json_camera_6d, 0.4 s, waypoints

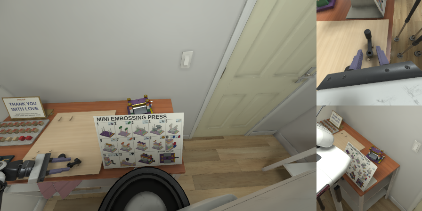R -471 304 557, 73 21 65, 39 66 -64, 40. Base. Head -15 46. Camera 654, 0 -69 -72
{"arm": {"position": [-0.471, 0.304, 0.557], "rotation": [0.566, -0.721, -0.401, 0.386, 0.661, -0.643], "gripper": 0.040}, "base": [0.000, 0.000, 0.000], "head": [-0.263, 0.802]}

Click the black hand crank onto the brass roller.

{"arm": {"position": [-0.471, 0.314, 0.566], "rotation": [0.567, -0.721, -0.399, 0.387, 0.661, -0.643], "gripper": 0.008}, "base": [0.000, 0.000, 0.000], "head": [-0.261, 0.803]}
